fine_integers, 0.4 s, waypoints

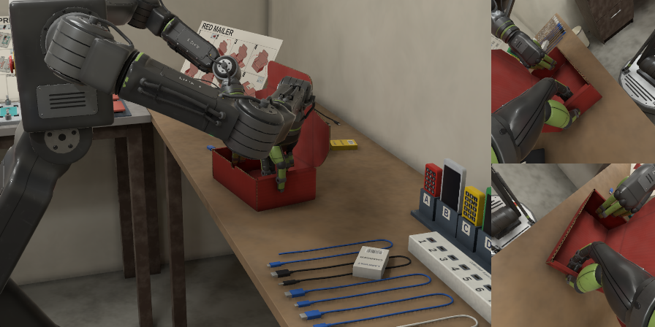R 458 -43 849, 4 -32 -95, -13 94 -32, 8, tips 16 35 123, 23 57 124, 7 59 124, -10 42 58, -22 41 53. L 424 177 844, 1 0 -100, -3 100 0, 3, tips 17 -40 122, 22 -59 124, 7 -57 123, -10 -43 56, -22 -42 51. Base. Camera -49 -1480 1471, 27 90 -35, 96 -29 -1
45800,-4349,84904,-2172,30761,-5124,772,1576,3529,12322,2292,5716,12376,655,5886,12406,-999,4196,5809,-2192,4113,5288,42432,17740,84351,-526,31323,-31,288,1685,-3984,12222,2175,-5870,12385,663,-5675,12254,-991,-4316,5611,-2199,-4171,5079,0,0,0

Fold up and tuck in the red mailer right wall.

45749,-4306,84282,-2160,30297,-7264,153,1950,6863,10676,2113,4631,11932,480,4427,11692,-1011,4234,5848,-2160,4120,5283,42330,17843,83859,-608,31524,72,0,1960,-7477,10123,2001,-3996,11556,556,-4509,11739,-997,-4300,5599,-2155,-4134,5151,4,-23,-10
